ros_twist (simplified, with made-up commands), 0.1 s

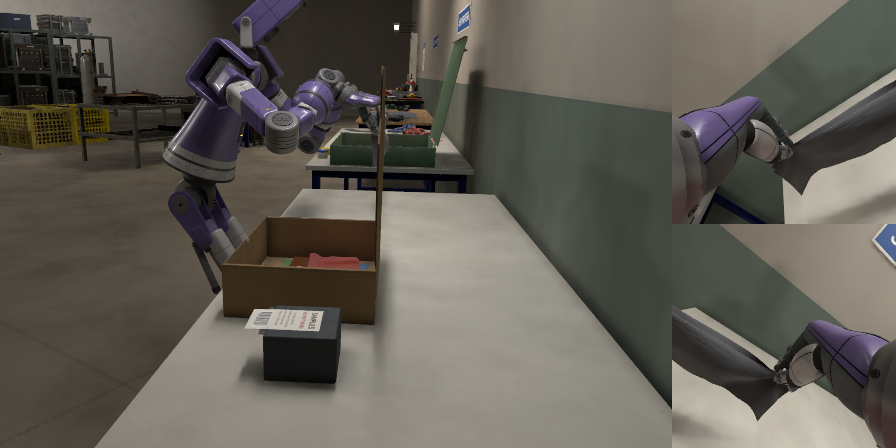R 518 -116 1078, 37 0 -93, 93 1 37, 0, tips 16 37 126, 22 51 126, 3 50 125, -13 47 122. L 514 113 1078, 37 1 -93, -93 -1 -37, 0, tips 15 -40 125, 21 -54 126, 4 -50 126, -13 -47 122. Base. Camera 586 -1961 1251, -10 96 -25, 99 11 1

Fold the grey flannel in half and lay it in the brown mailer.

right_twist: {linear: {x: 0.000, y: 0.000, z: 0.000}, angular: {x: 0.00, y: 0.00, z: 0.00}}
right_gripper: {position: 0.000}
right_thumb: {thumb_x: 0.000, thumb_y: 0.000, thumb_z: 0.000}
right_index: {index_x: 0.000, index_y: 0.000, index_z: 0.000}
right_middle: {middle_x: 0.000, middle_y: 0.000, middle_z: 0.000}
right_ring: {ring_x: 0.000, ring_y: 0.000, ring_z: 0.000}
left_twist: {linear: {x: 0.000, y: 0.000, z: 0.000}, angular: {x: 0.00, y: 0.00, z: 0.00}}
left_gripper: {position: 0.000}
left_thumb: {thumb_x: 0.000, thumb_y: 0.000, thumb_z: 0.000}
left_index: {index_x: 0.000, index_y: 0.000, index_z: 0.000}
left_middle: {middle_x: 0.000, middle_y: 0.000, middle_z: 0.000}
left_ring: {ring_x: 0.000, ring_y: 0.000, ring_z: 0.000}
cmd_vel: {linear: {x: -0.006, y: -0.050}, angular: {z: 0.00}}
